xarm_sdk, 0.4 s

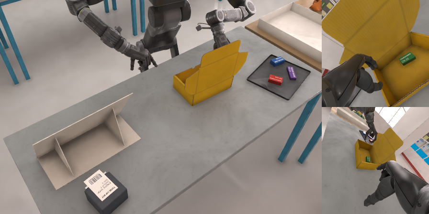R 402 -343 193, 8 16 -98, 41 89 18, 72, tips 15 -12 123, 16 106 124, 6 44 74, -10 40 67, -21 39 60. L 451 60 135, 9 -1 -100, -100 1 -9, 48, tips 15 -15 124, 24 -78 125, 6 -78 125, -10 -40 66, -21 -39 59. Base. Camera 1461 -743 1117, -62 29 -73, 41 91 1
right.set_servo_cartesian([402.3, -342.7, 192.9, 169.7, 0.1, 155.4])
right.set_gripper_position(634)
right.move_thumb(15.0, -12.1, 123.0)
right.move_index(15.7, 105.5, 123.8)
right.move_middle(6.5, 43.6, 74.1)
right.move_ring(-10.3, 39.8, 66.6)
right.move_little(-21.5, 39.3, 60.0)
left.set_servo_cartesian([451.0, 59.7, 134.9, -175.0, -0.3, -90.4])
left.set_gripper_position(423)
left.move_thumb(14.9, -15.1, 124.3)
left.move_index(23.8, -77.8, 125.3)
left.move_middle(6.3, -77.9, 125.3)
left.move_ring(-9.7, -40.2, 65.8)
left.move_little(-21.3, -38.9, 59.0)
base.move(0.0, 0.0, 0.0)

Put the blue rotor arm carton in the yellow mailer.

right.set_servo_cartesian([402.0, -343.1, 192.9, 169.8, 0.2, 155.5])
right.set_gripper_position(630)
right.move_thumb(15.1, -12.1, 123.0)
right.move_index(15.7, 105.5, 123.9)
right.move_middle(6.5, 43.1, 74.1)
right.move_ring(-10.4, 39.8, 66.5)
right.move_little(-21.2, 39.4, 60.1)
left.set_servo_cartesian([431.0, 157.9, 135.9, -176.3, -0.2, -89.5])
left.move_thumb(14.8, -15.2, 124.3)
left.move_middle(6.3, -78.0, 125.2)
left.move_ring(-9.8, -40.1, 65.5)
left.move_little(-21.0, -38.7, 58.7)
